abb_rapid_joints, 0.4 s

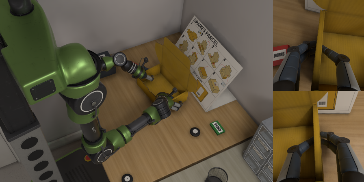R joints -6 -3 92 50 -50 59, 603 -114 787, 74 0 -68, 0 -100 -1, 5, tips 0 -11 143, 12 11 145, -12 11 145. L joints -7 -3 93 46 -51 64, 598 114 785, 71 2 -71, 4 -100 0, 5, tips 0 10 143, 12 -12 145, -12 -12 145. Torso joints 615. Base. Camera -122 -829 2121, 35 52 -78, 83 -55 0
T_ROB_R: MoveAbsJ [-5.7,-3.0,91.9,49.6,-50.3,58.6], vmax, fine, tool0;
T_ROB_R: g_MoveTo 4.7;
T_ROB_R: Set_thumb [0.0,-10.6,143.3];
T_ROB_R: Set_index [11.5,11.1,145.1];
T_ROB_R: Set_middle [-11.5,11.3,144.9];
T_ROB_L: MoveAbsJ [-6.6,-3.2,93.1,45.8,-50.6,64.3], vmax, fine, tool0;
T_ROB_L: g_MoveTo 4.6;
T_ROB_L: Set_thumb [0.0,9.9,142.9];
T_ROB_L: Set_index [11.5,-11.6,145.3];
T_ROB_L: Set_middle [-11.5,-12.0,145.2];
Set_torso [615.5];
Set_base [0.0,0.0,0.0];

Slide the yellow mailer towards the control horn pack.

T_ROB_R: MoveAbsJ [-5.5,-2.5,91.3,49.3,-51.2,58.7], vmax, fine, tool0;
T_ROB_R: g_MoveTo 0.0;
T_ROB_R: Set_thumb [0.0,-10.1,142.9];
T_ROB_R: Set_index [11.5,10.7,144.6];
T_ROB_R: Set_middle [-11.5,10.8,144.4];
T_ROB_L: MoveAbsJ [-6.4,-2.6,92.3,46.6,-51.3,63.3], vmax, fine, tool0;
T_ROB_L: g_MoveTo 0.0;
T_ROB_L: Set_thumb [0.0,9.4,142.5];
T_ROB_L: Set_index [11.5,-11.1,144.8];
T_ROB_L: Set_middle [-11.5,-11.5,144.6];
Set_base [0.1,0.0,0.0];
